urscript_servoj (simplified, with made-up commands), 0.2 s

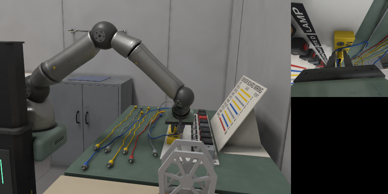R joints 96 49 5 82 40 65 -125, 149 -583 57, 63 10 -77, -16 99 0, 24. Torso joints 519. Base. Camera -896 -620 413, 97 16 -21, 17 -98 3
servoj([1.6769, 0.8624, 0.0831, 1.4348, 0.6941, 1.1259, -2.1757])
rq_move(200)
set_torso([0.519])
set_base([0.000, 0.000, 0.0000])

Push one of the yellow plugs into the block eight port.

servoj([1.6744, 0.8578, 0.0780, 1.4328, 0.6878, 1.1290, -2.1690])
